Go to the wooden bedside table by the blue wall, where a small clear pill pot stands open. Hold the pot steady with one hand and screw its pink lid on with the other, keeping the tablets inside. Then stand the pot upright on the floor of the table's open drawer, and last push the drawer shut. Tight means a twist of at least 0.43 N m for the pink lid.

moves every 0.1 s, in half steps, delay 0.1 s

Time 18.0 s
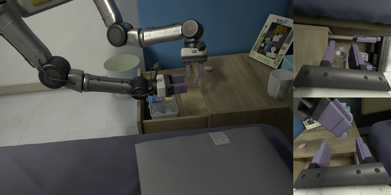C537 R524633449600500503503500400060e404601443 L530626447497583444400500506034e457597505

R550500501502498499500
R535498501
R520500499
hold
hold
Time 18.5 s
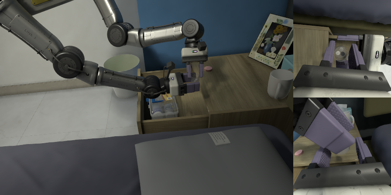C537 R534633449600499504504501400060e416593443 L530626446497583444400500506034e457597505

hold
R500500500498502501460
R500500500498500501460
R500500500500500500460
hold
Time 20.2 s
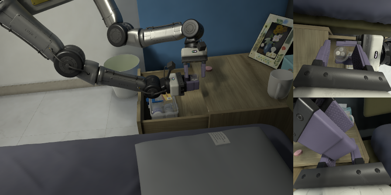C537 R533633450600500503503500400033e416593443 L530626447497583444400500506057e457597505

L500496500
L500488500
L501476504501498502500
L506468513503494505500
L513472532508488508500
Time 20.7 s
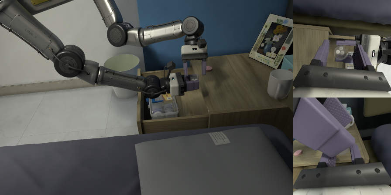C537 R533633450600500503503500400033e416593443 L530623447497583445400499505057e457597505

L522484552515482510500
L529496569518476514500
R500500500 L533502578520472513500
L534506580522470513500e526502526
Re500500492 L534508580522468513500e526500528
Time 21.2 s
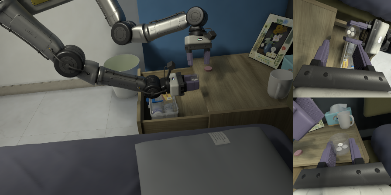C537 R533633450600500504504500400033e416594443 L537620465498591458402489482057e463596508

L534512582522468513500
L532518582522468511500
L534528582521468509500
L534540582521468509500
L534550582520466507500
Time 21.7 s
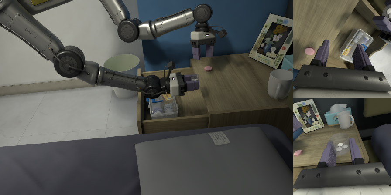C537 R533633449600500504504500400033e416593442 L546626486498597475413486453057e469596515

L532556582522466504500
L532560580522466504500
L534560582521466503500
L533554576519468501500e526494535
L528546567516472500500
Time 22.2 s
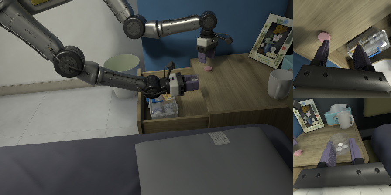C537 R533633449600500503503500400033e416593442 L555641506499600493432494427057e475595523

L520534551514480498500
L512522530508488500500
L503510512
L501502502502498499500
L500500500
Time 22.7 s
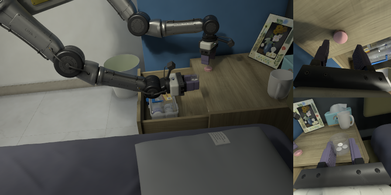C537 R533633449600500503503500400033e416593442 L558646514500600500440500420057e477594526

hold
hold
L502508501
L502518501
L503532503
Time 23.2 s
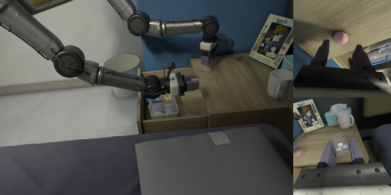C537 R533633449600500503503500400033e416593442 L558648514500600500440500420057e477594526

L503542505
L501544504
L501538502
L500528500
L500518500500502500500
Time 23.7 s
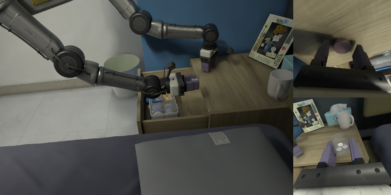C537 R533633449600500503503500400033e416593442 L559658515500600500440500420057e480593527

L500508500
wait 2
L500500500500500500460
L500500500500500500460
L500500500500500500460
L500500500
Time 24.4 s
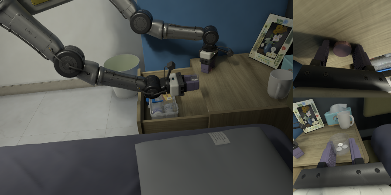C537 R533633449600500503503500400033e416593442 L559659515500600500439500420051e480593527

L500500500500500500460
L500500500500500500460
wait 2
L500498500
L500490500
L500476500
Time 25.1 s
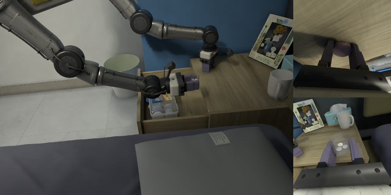C537 R533633449600500503503500400033e416593442 L559659515500600500439500420038e480593527

L499454498
L498436492500502500500
L490426478498506501500
L483424459496514501500
L473430437496520499500e479508477
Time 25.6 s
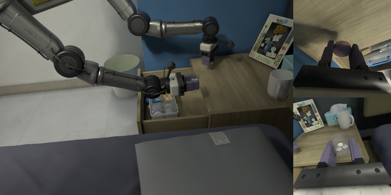C537 R533633450600500503503500400033e416593442 L557644512500600499437499422038e476595524

L467436422496526499500
L460438413494528500500
L462438411494530500500
L461444409494530500500
L461454407494530500500
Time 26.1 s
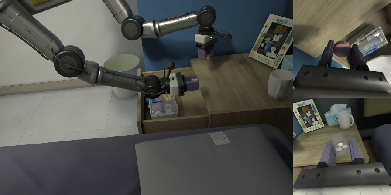C537 R533633449600500503503500400033e416593442 L548627492501600495421497439038e470595515

L458470404493532498500
L457484400493532496500e479496466
L454498396493534496500
L454504398491534498500
L458504406493530498500
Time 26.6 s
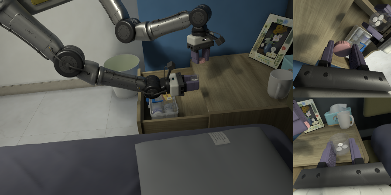C537 R533633449600500503503500400033e416593442 L538622469501599489408497462038e465594507

L466502418493524496500
L476502442495518497500
L485502469498510499500
L495500489
L499500498500502500500
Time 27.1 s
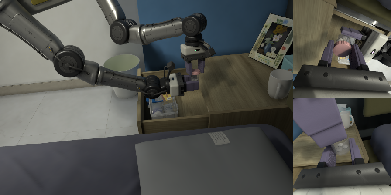C537 R533633449600500503503500400033e416593442 L530623450500599485402497481038e462592500

hold
L500500500
hold
L498508501
L498514501499500498500
L498514499
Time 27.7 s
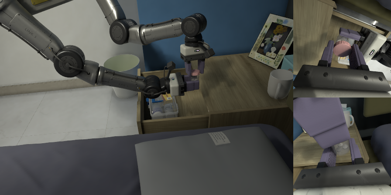C537 R533633449600500503503500400033e416593442 L530624450500599485402497482038e461593500

L499506496
L500502494
L502502491
L502502493506500500500
L499500496511500501500
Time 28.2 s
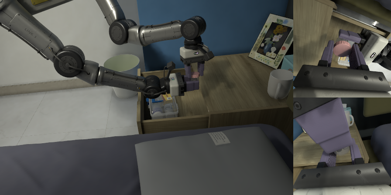C537 R533633449600500503503500400033e416593442 L530625449501599485402498482038e461592500

L499500496515500500500
L499502498517500502500
L499504502515500500500
L499506504511500501500
L499506504506500500500
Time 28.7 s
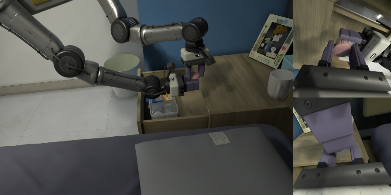C537 R533633449600500503503500400033e416593442 L530626449501600498402500482039e464590498

hold
hold
hold
L500502500502546499500e515504519
L500502500502592499500
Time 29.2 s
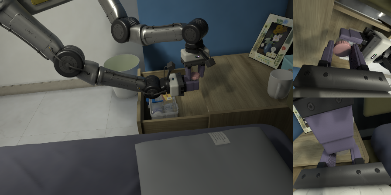C537 R533633449600500503503500400033e416593442 L530626449501600499400501492038e465590499

L499504502502616499500
R502498501 L499504502500618500500
L498504501501618502500
L498504501502618499500
L498502501502618499500e537494538
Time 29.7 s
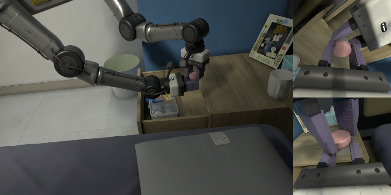C537 R533633449600500503503500400033e416593442 L530626450500600499442501581038e473590508

L498504501500616500500
L498504501500618500500
L498504501502616499500
L498502501502618499500
L498504501501618502500
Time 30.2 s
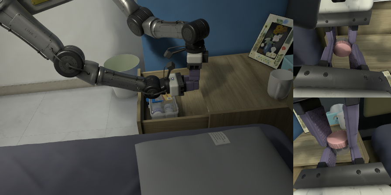C537 R533633450600499504504500400033e416593442 L530626450500600500529500596038e480588514

L498504501501618502500
L499504502500618500500
L498504501500618500500
L498504501500616500500
L498502501500616500500
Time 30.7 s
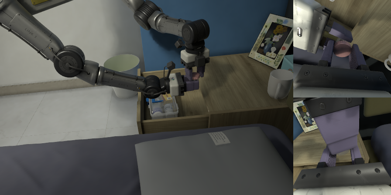C537 R533633450600500504504500400033e416593442 L530626449500600500599500513038e490583520

L499502502501618502500
L499504502501618502500
L499504502501618502500
L498504501500618500500
L498502501500616500500
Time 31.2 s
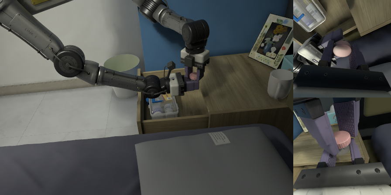C537 R533633450600500504504500400033e416593442 L530627450501600500562500421038e496577524

L499502502501616502500
L499504502502620501500
L501504502502620499500
L501504502500614500500
L499504502500578500500
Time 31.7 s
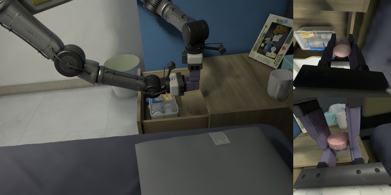C537 R534633449600500501501500400034e416593444 L529627449500600500468500405038e501572525

hold
hold
hold
R498498501500492500523
hold
hold
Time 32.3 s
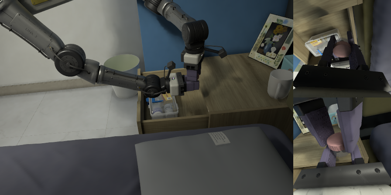C537 R534633449600500501501500400033e416593444 L530627449500600500457500410038e501571526

hold
L502498499500502500500
hold
R498500501 L502498499500492500500
R485500500 L500500500500454500500
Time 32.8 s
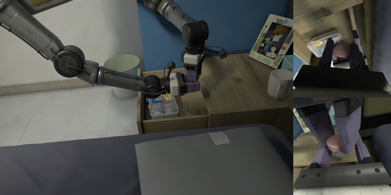C537 R534633449600500504504500400056e416593442 L530627450500600500454500411038e502571526

R468500498 L498500501500414500500
R442502493 L496502499500392500500
R424498485 L496500499500390500500
R419492470 L498502499500388500500
R432486456 L500500500500388500500
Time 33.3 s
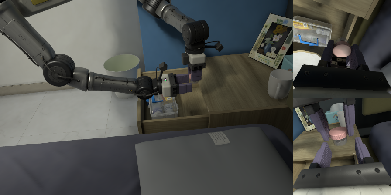C537 R523633448600500504504500400056e402601440 L530627450500600500522500402038e498575525

R457484454 L501500498500388500500
R477486461 L503498497500386500500
R492492477 L502500499500388500500
L501500502502388499500
L501500502502388499500
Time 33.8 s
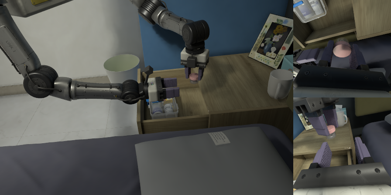C537 R513629438600500504504500400056e388606432 L530627449500600500597500475038e492581522

R501500502 L500500500500388500500
L500500500500388500500
L500500500500386500500
L500500500500386500500
R500500500 L500500500500388500500
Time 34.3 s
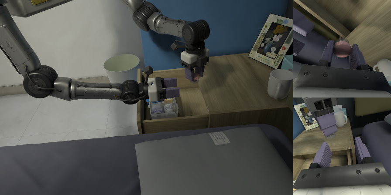C537 R513629438600500504504500400056e388606432 L530627450499600500573501569038e484586517

L500500500500388500500
L500500500502388499500
L500500500502388499500
L499500498499388498500
L500500500499388498500
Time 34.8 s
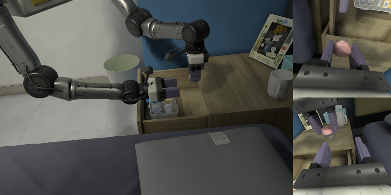C537 R513629438600500504504500400056e388606432 L530627450500600500482500598038e476590510

L499502502500394500500e473508476
L499504513500426500500
L499506527500462500500
L498514554500476500500
L498522577500472500500
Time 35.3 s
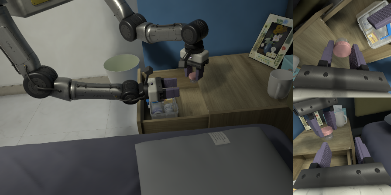C537 R513629438600500504504500400056e388606432 L530628453500600500425500566038e470594511

L496528594500464500500
L496530600502460499500
L494532601502460499500
L496534602500460500500
L496538602500460500500
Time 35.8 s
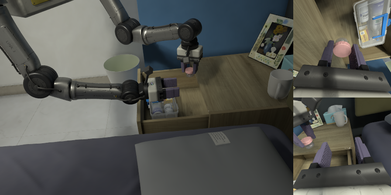C537 R513629438600500504504500400056e388606432 L529634475501600500409501541038e463601522

L496544602501460502500e467522556
L495550599501462502500
L496554594500464500500
L495562574500472500500
L497572551502480499500
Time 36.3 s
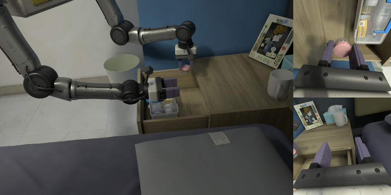C537 R513629438600500504504500400056e388606432 L528646501500600499400500508038e454607535

L498582525502488499500
L500586508
L500588500
L501588498
L499588498
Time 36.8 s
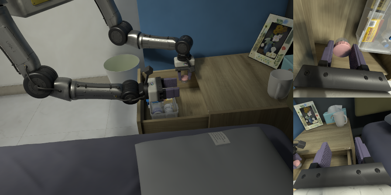C537 R513629438600500504504500400056e388606432 L527667508500600500400500498038e452607537

L500586500
L500580500
L500574500
L502560499
L502546499
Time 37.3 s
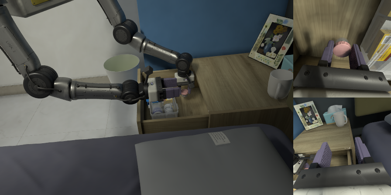C537 R513629438600500504504500400056e388606432 L527691508500600500400500498038e462604532

L500532500
L500522500
L500512500
L500506500
hold
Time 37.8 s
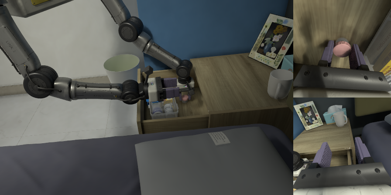C537 R513629438600500504504500400056e388606432 L528697508500600500400500498038e467601530

hold
L500502500500500500515
hold
hold
hold
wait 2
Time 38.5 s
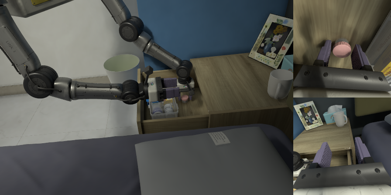C537 R513629438600500504504500400056e388606432 L528698508500600500400500498053e467601530

L500496500
L498486501
L498472501
L500448500
L500424500e454522529
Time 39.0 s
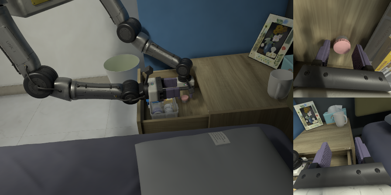C537 R513629438600500504504500400056e388606432 L528692508500600500400500498053e461604532

L500406500
L501400502500500500500
L500398500
L500402500
L500416500
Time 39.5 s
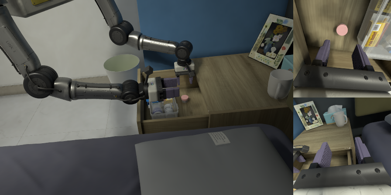C537 R513629438600500504504500400056e388606432 L527669508501600500400501498053e453607537

L500436500
L500464500
L500484500
hold
hold
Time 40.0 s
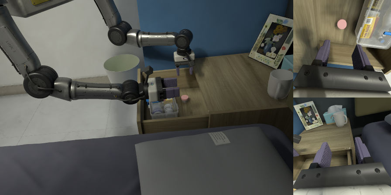C537 R513629438600500504504500400056e388606432 L527657508500600500400500498053e451608538

hold
L488500495499504498460
L472500489500510494460
L444502478501518489460e446512516
L421504467503526487500e428514524
L405504461502530485462
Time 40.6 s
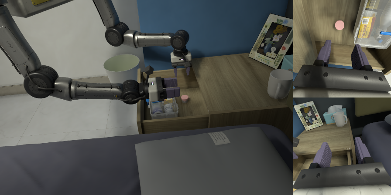C537 R513629438600500504504500400056e388606432 L520657505505600500400505507040e441610540

L398504459504534482500
L397502457505534480500
L397502457506534482500
L397502455507534481500e427496528
L397504457509534481500
